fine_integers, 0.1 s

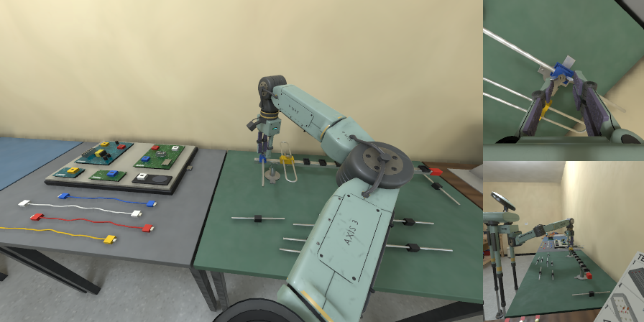R 802 58 128, 0 0 -100, 77 64 0, 34. Base. Camera 240 21 500, 77 19 -61, 24 -97 0
80165,5778,12765,13405,28392,41,3437,0,0,0

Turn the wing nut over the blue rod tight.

79031,7456,12765,12532,28789,42,3435,-11,-12,2
